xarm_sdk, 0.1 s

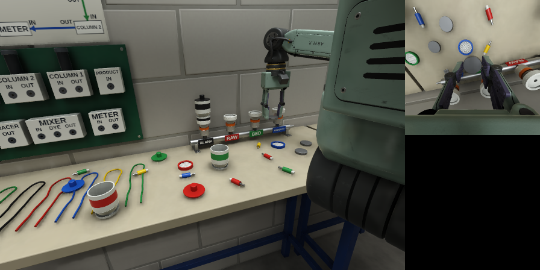R 693 -198 129, 0 1 -100, 27 96 1, 38. Base. Camera 109 229 316, 91 -24 -35, -28 -96 -7
arm.set_servo_cartesian([692.8, -198.3, 129.2, 179.7, -0.2, 164.4])
arm.set_gripper_position(271)
base.move(0.0, 0.0, 0.0)

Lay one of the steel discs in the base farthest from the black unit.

arm.set_servo_cartesian([714.5, -239.7, 156.2, 180.1, 0.0, 159.6])
arm.set_gripper_position(238)
base.move(0.0, 0.2, 0.0)
